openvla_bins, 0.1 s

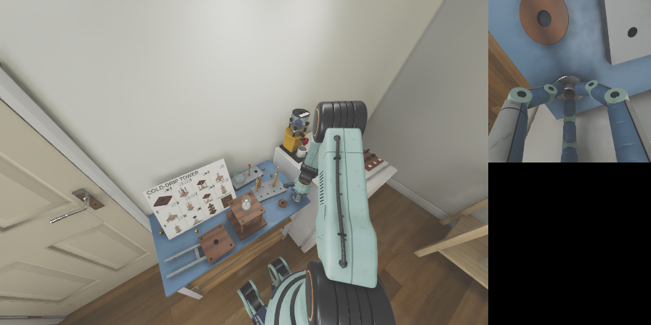R 296 189 906, 0 69 73, 40 -67 63, 17, tips 0 -17 145, 14 8 145, -14 8 145. Base. Camera 811, 0 -69 -73

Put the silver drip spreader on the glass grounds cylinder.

128 128 128 128 128 128 4 128 128 128 127 127 128 130 127 127 128 128 128
